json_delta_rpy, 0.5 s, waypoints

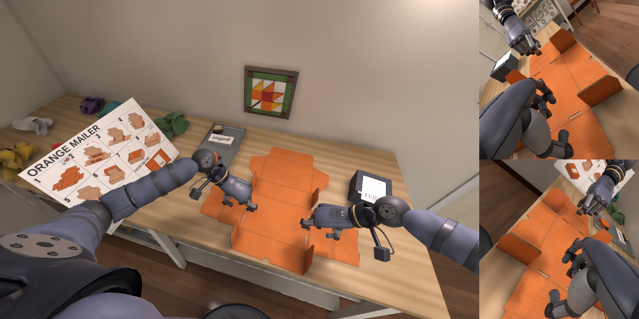R 445 -106 54, -1 7 -100, -3 100 7, 31, tips 16 15 107, 16 78 108, 6 44 74, -10 40 66, -22 39 60. L 436 151 54, -1 -7 -100, -4 100 -7, 30, tips 16 -16 107, 16 -78 107, 6 -43 75, -10 -40 66, -22 -39 60. Base. Camera 127 29 662, 63 25 -73, 37 -93 0

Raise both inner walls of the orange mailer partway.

{"right": {"position": {"x": 31.9, "y": -104.2, "z": -33.5}, "rotation": {"roll": -0.1, "pitch": -0.2, "yaw": -0.1}, "thumb": {"thumb_x": 0.1, "thumb_y": 0.1, "thumb_z": -0.5}, "middle": {"middle_x": 0.0, "middle_y": 0.0, "middle_z": -0.6}, "ring": {"ring_x": -0.1, "ring_y": 0.1, "ring_z": -0.1}, "little": {"little_x": 0.3, "little_y": 0.1, "little_z": 0.0}}, "left": {"position": {"x": 25.0, "y": 105.6, "z": -33.4}, "rotation": {"roll": 0.0, "pitch": -0.3, "yaw": 0.1}, "thumb": {"thumb_x": 0.0, "thumb_y": 0.9, "thumb_z": -0.2}, "index": {"index_x": 0.6, "index_y": -0.1, "index_z": 0.1}, "middle": {"middle_x": 0.0, "middle_y": -0.7, "middle_z": -0.5}, "ring": {"ring_x": -0.1, "ring_y": 0.2, "ring_z": -0.5}, "little": {"little_x": 0.2, "little_y": -0.1, "little_z": 0.0}}}
